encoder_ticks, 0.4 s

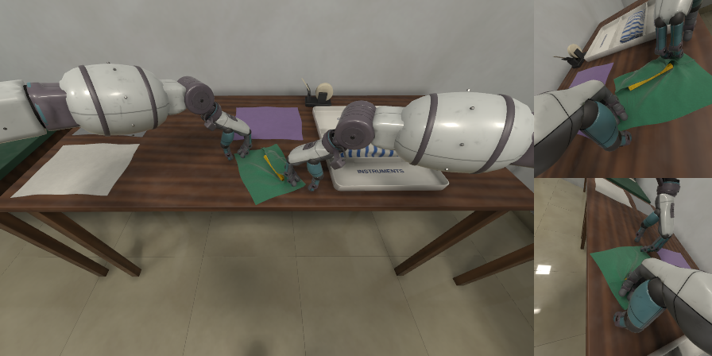R joints 117 53 -100 115 78 -49 9, 649 -113 824, -8 -10 -99, 55 83 -13, 37, tips 22 30 153, 30 86 155, 5 87 154. L joints 120 42 -103 93 92 -48 -8, 787 113 824, -7 11 -99, -55 83 13, 26, tips 21 -35 153, 30 -81 155, 6 -81 154. Torso joints 375. Base. Head 0 49. Camera 231 0 1323, 66 0 -75, 0 -100 0
3384,2648,907,3362,2932,1485,2155,37,22,30,153,30,86,155,5,87,154,3416,2528,881,3104,3097,1507,1962,26,21,-35,153,30,-81,155,6,-81,154,375,0,0,2048,2050,2601

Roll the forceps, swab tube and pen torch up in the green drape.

3385,2629,915,3260,3114,1473,1827,39,22,30,153,30,90,155,6,87,154,3447,2569,837,3207,2937,1517,2269,26,22,-35,153,30,-81,155,6,-80,154,373,0,0,2048,2050,2601
